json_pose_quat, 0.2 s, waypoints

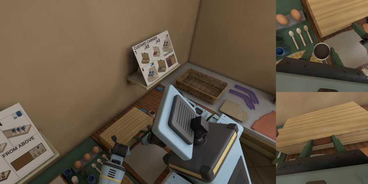R 514 12 92, 88 1 -47, 1 -100 0, 62. L 477 232 150, 35 -24 -90, -57 -82 0, 52. Base. Camera 15 581 1141, 51 -57 -65, -75 -67 0
{"right": {"position": [0.514, 0.012, 0.092], "rotation": [0.002, -0.858, -0.006, -0.514], "gripper": 0.062}, "left": {"position": [0.477, 0.232, 0.150], "rotation": [0.066, 0.931, -0.290, 0.211], "gripper": 0.052}, "base": [0.000, 0.000, 0.000]}

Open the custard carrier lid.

{"right": {"position": [0.514, 0.011, 0.092], "rotation": [0.001, -0.858, -0.006, -0.514], "gripper": 0.057}, "left": {"position": [0.477, 0.231, 0.151], "rotation": [0.066, 0.932, -0.288, 0.211], "gripper": 0.047}}
